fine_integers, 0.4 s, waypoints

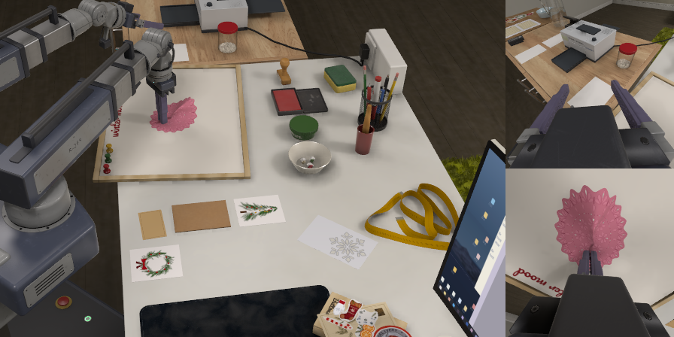R 563 -59 19, 0 0 -100, -31 -95 0, 2. L 777 172 138, 87 0 -50, 0 -100 0, 80. Camera -602 -1140 1213, 63 42 -66, 58 -82 3
56283,-5935,1888,31010,-4930,51,168,77739,17178,13789,27197,28,15707,8000

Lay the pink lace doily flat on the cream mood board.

56287,-5922,1921,31004,-4922,33,2968,77796,17173,13725,27200,29,15704,8000
